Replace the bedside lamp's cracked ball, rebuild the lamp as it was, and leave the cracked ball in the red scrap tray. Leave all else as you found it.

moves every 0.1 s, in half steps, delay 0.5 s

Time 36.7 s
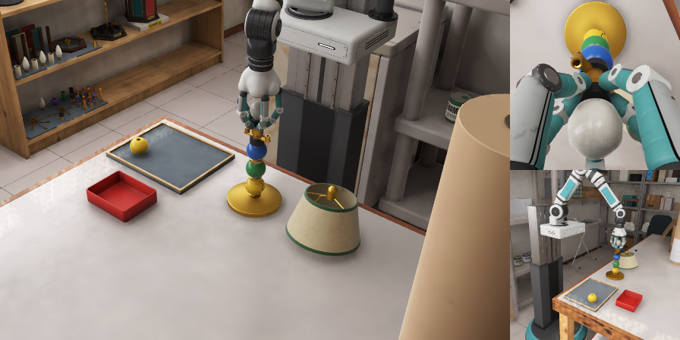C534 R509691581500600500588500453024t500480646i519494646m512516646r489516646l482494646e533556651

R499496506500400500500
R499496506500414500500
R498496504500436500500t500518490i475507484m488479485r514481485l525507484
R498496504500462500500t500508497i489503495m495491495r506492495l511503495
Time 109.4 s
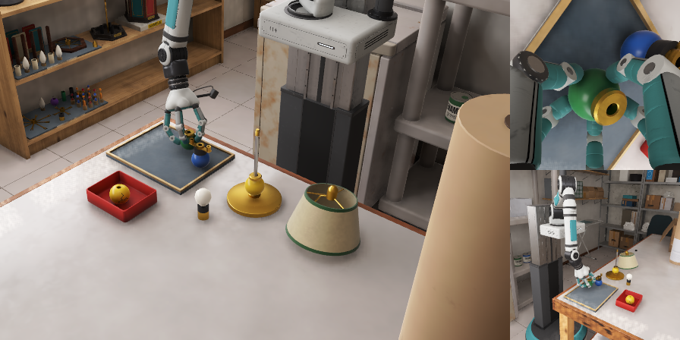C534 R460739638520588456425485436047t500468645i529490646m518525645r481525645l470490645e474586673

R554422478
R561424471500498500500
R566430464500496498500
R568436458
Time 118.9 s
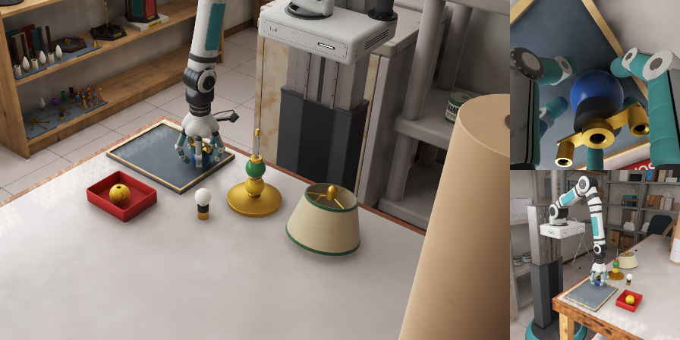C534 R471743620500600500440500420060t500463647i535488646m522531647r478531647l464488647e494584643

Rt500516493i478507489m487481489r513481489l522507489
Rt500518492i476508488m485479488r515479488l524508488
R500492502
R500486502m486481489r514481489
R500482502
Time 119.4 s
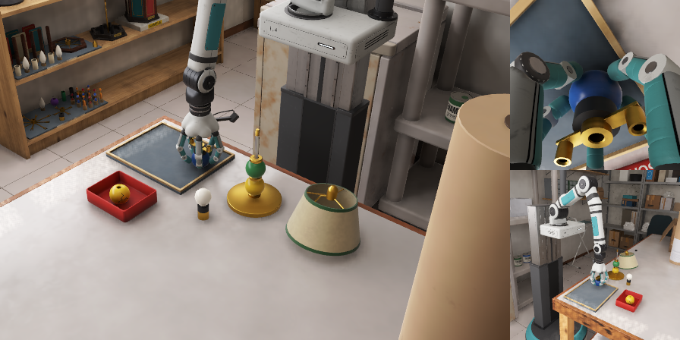C534 R471743620500600500440500420051t500467646i531490646m520527647r480527647l469490647e494584643

R500482502
R500486502
hold
hold
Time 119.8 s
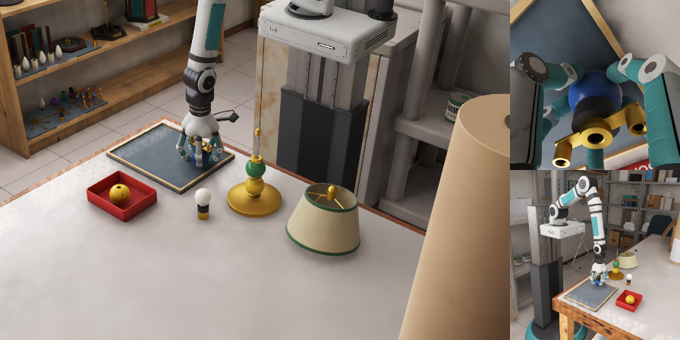C534 R471743620500600500440500420048t500468646i530490645m519526645r481526645l470490645e494583643

hold
R506482497
R511464493
R519448486500498500500
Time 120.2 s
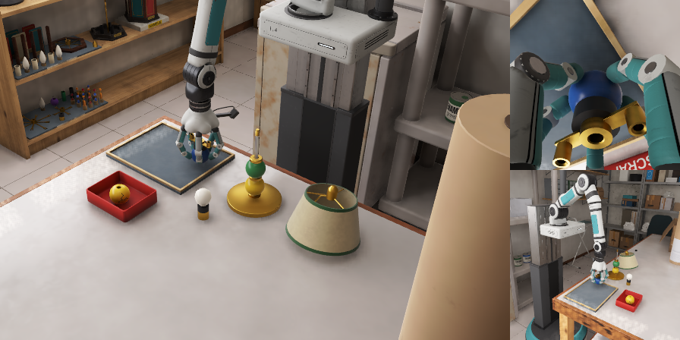C534 R470740619500600500440500420048t500468646i530490645m519526645r481526645l470490645e495581644

R528436477
R537424468500498500500
R540416461
R544416459500498500500
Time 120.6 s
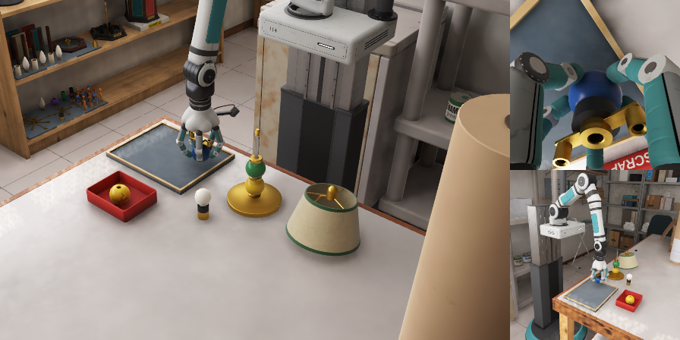C534 R472736619500600500440500420048t500469646i530490645m519526645r481526645l470490645e497578645

R547418456
R549420454500498498500
R549422454
R551426452500498498500
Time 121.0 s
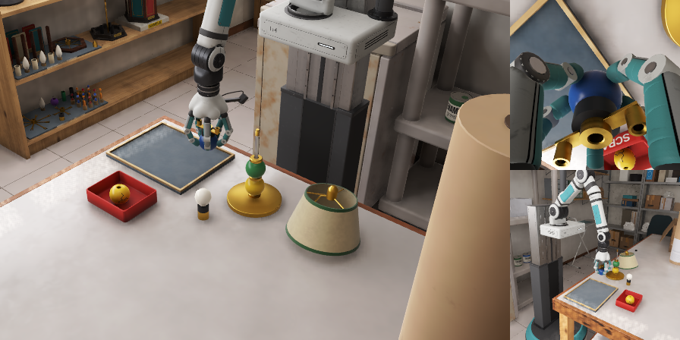C534 R479720611500600500441500419048t500469646i530490645m519526645r481526645l470490645e509567648

R555430450500496500500
R556436447
R556442447500498498500
R549456452
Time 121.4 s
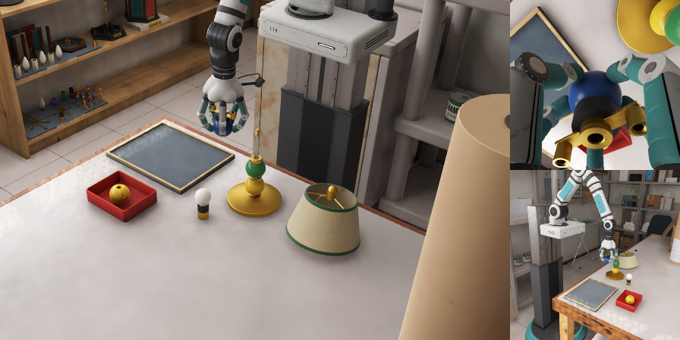C534 R490703601500600500442500418048t500469646i530490645m519526645r481526645l470490645e522558653

R542470461
R529486475
R518498484
R507504495500498500500
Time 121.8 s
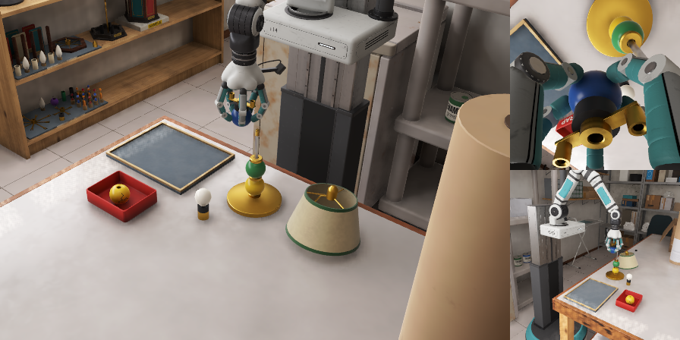C534 R502689589499600500444500417048t500469646i530490645m519526645r481526645l470490645e531554656

hold
hold
R500496504
R500498504
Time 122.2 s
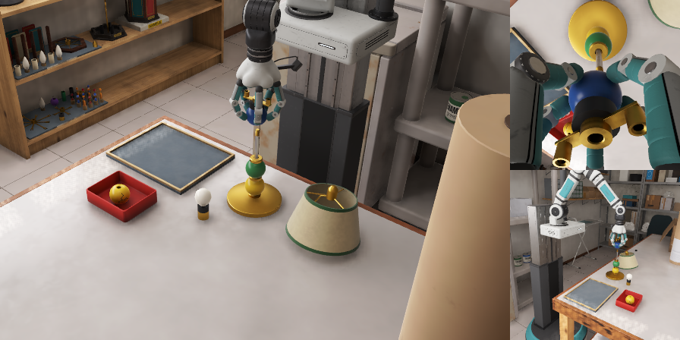C534 R510686582500600500444500417048t500469646i530490645m519526645r481526645l470490645e534555654

R498506502t500517491i476507488l523507488
R498514502
R498516502
R498514504
R500518504
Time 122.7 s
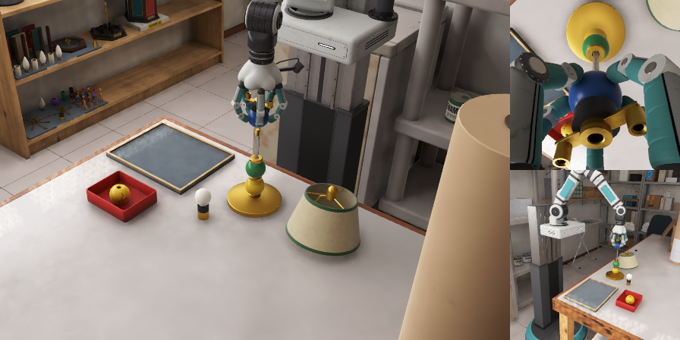C534 R510686582500600500445500417048t500469646i530490645m519526645r481526645l470490645e534555654

R500526504
R500534504
R498540504
R498542502
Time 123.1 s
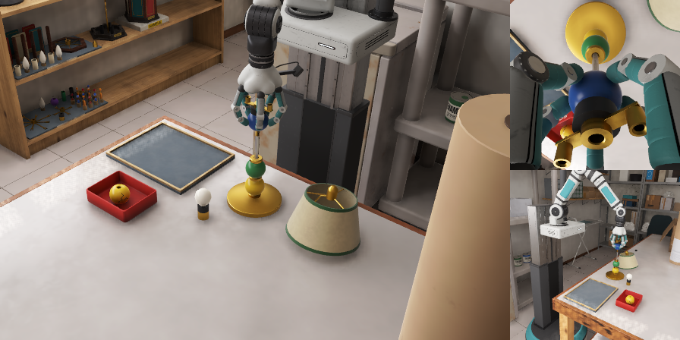C534 R510689581500600500445500417048t500469645i530490645m519526645r481526645l470490645e533556651

R500542504
R500540504
R500538502
R498532502
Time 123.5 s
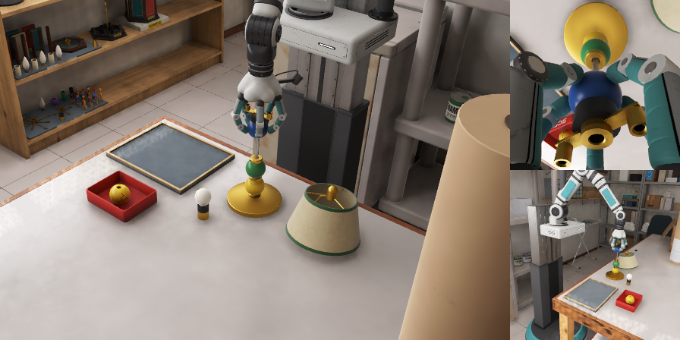C534 R510696582500600501445500417048t500469645i530490645m519526645r481526645l470490645e531559647

R498522504t500513494i481505491m490485492r510485492l518505492
R500510504t500504499i493502498m496495498r504495498l506502498
Rt500499500i500500501m500501500r500501500l499500500
Ri501500500
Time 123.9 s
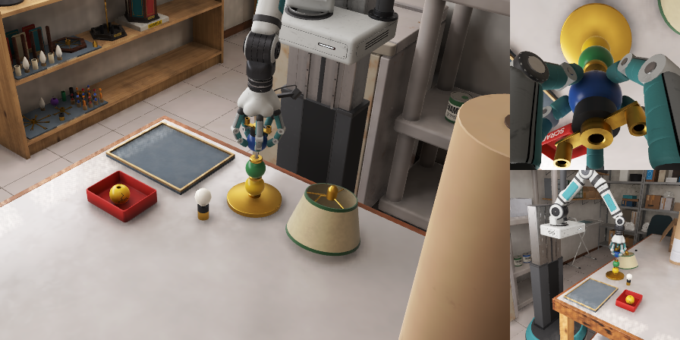C534 R510706582500600501445500417048t500469645i530490645m519526645r481526645l470490645e529564641

Rm501500500r500501500
Rt500499500i501500499m501500500l500500499
Rt500497500i502499500m502502500r498502500l498499500
Rt500492500i508497500m504506500r495506500l492497500
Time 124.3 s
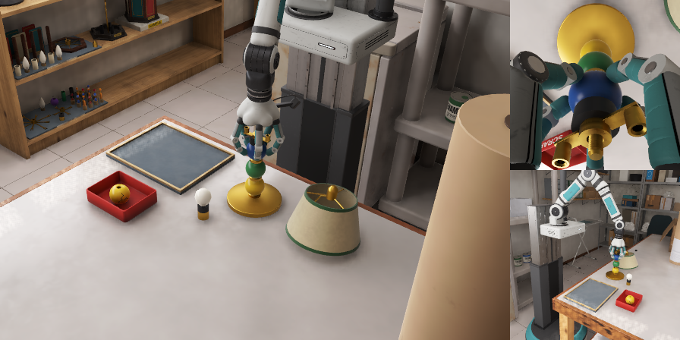C534 R510711581500600500445500417050t500468646i531490646m519526646r481527646l469490646e529566639

Rt500491501i509497501m505507501r495507501l490497501
Rl493498501
hold
Rr499501500
hold
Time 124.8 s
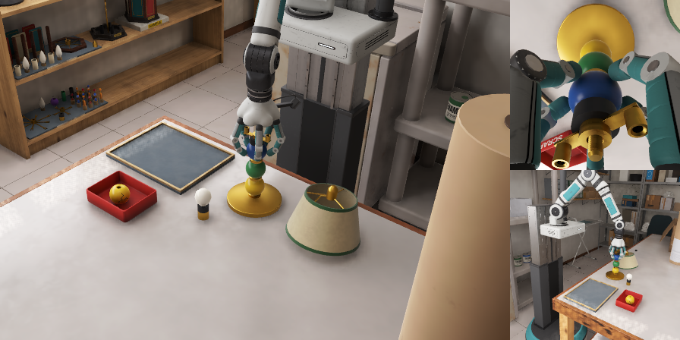C534 R510711581500600500445500417056t500464646i533489646m521529646r479529646l467489646e529566639

hold
R498476502
R498454504
R500434504
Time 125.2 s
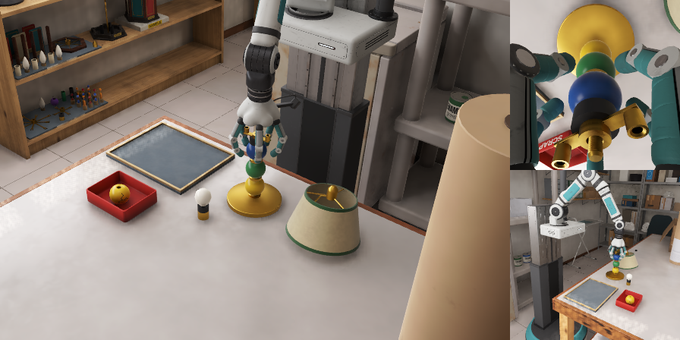C534 R510711582500600500445500417071t500457647i541487647m525535647r475535647l459487647e529566639

R498426502t500502500i498500500m499498500r501498500l502500500
R492430499500494500500t500505500i495501500m497496500r503496500l505501500
R483442494500486500500m497496500r503496500
R462458480500476500500t500502500i498501500m499499500r501499500l501501500
R442474470500470500500t500505499i493503498m495493498r505493498l507503498
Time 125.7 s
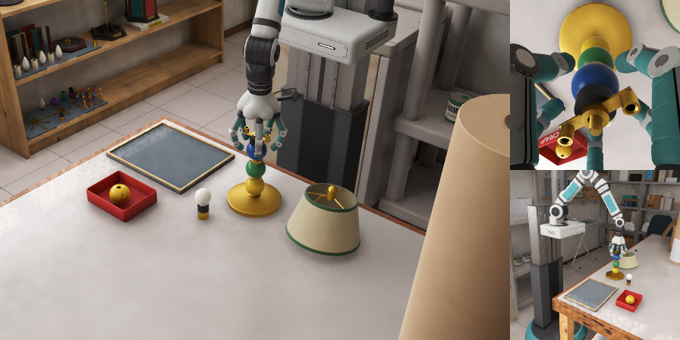C534 R510702582500600500445500417071t500457647i541487647m525535647r475535647l459487647e530561644

R436500467500468500500t500501500i499501500m499499500r501499500l501501500
R436522467500468500500t500504499i495502499m496495499r503495499l505502499
R442542470500466500500t500499501i501500501m501502501r499501501l499499501
R449552474500466500500
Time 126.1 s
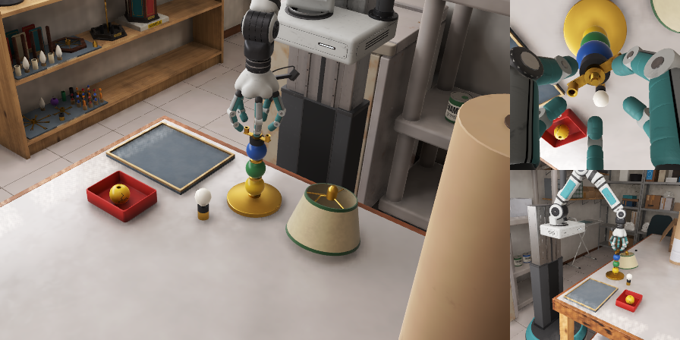C534 R505689579500600500454500411062t500461646i537488647m523531647r477532647l463488647e531558650

R455560477498468500500i502499501
R460564480498468500500m501501500
R462568484498468502500
R466570486498468502500
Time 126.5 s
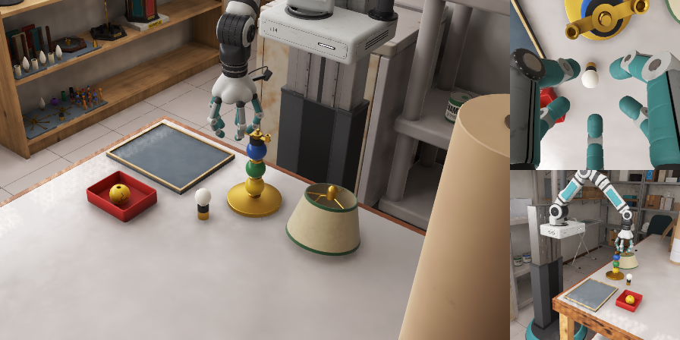C534 R491694571500600500477500403054t500464646i533489646m520528646r480528646l466489646e523565642

R472570485500468500500
R475568489500468500500
R481556494498474500500
R490538497498484500500
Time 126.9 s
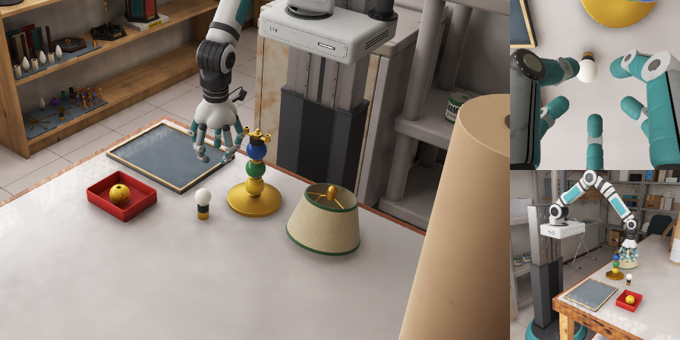C534 R482708566500600500502500400058t500463647i535489647m522530647r479529647l465488647e516576633

R496518500498492502500
hold
R500498504500500500500
R500496502
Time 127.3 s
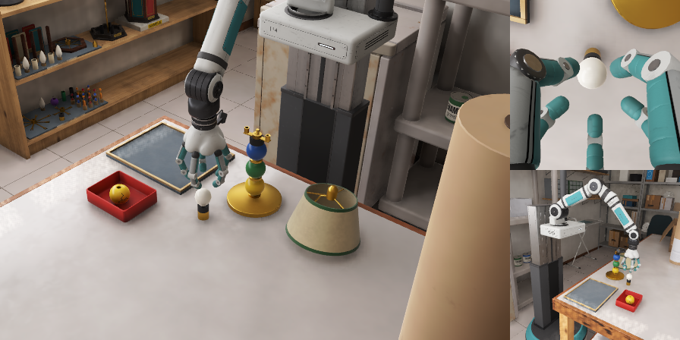C534 R477723563501600501525500403058t500463647i535489647m522530647r479530647l465488647e511588627

hold
hold
hold
R500520504
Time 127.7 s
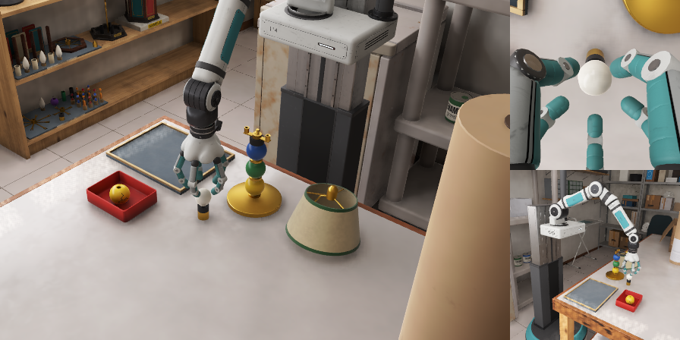C534 R476726563500600500529500404058t500463647i535489647m522530647r479530647l465488647e510590626

R500542502
R498560502
R498566502t500503500i498501500m499499500r501498500l502501500
R500558504t500506500i495502500m497496500r503496500l505502500
R500542504t500507500i493502500m496495500r504495500l506502500
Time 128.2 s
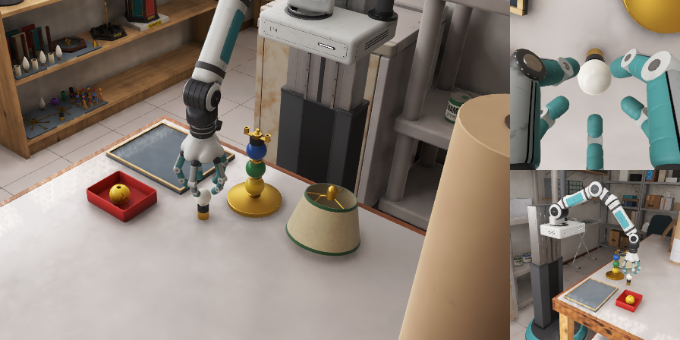C534 R476726562500600500529500404058t500463647i535489647m522530647r479530647l465488647e510591625

R500524504t500508500i492503500m495493500r505493500l508503500
R500510504t500509500i490503500m494492500r506492500l509503500
Rt500511500i489503500m493491500r507491500l510503500
Rt500506500m493491500l511503500
